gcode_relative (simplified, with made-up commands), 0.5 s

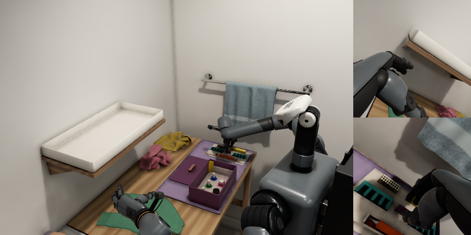R 600 -438 63, 0 0 -100, 18 -98 0, 23, tips 17 27 123, 25 66 125, 6 66 124, -13 40 67. L 457 359 311, 57 -77 -28, -81 -57 -10, 96, tips 17 13 122, 29 -106 123, 6 -107 125, -18 -107 121. Base. Camera -204 837 974, 62 -65 -43, -74 -67 -4

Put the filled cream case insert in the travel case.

T1 G91 G1 X-0.1 Y-0.7 Z-30.6 A0.0 B0.0 C0.0 S22.4
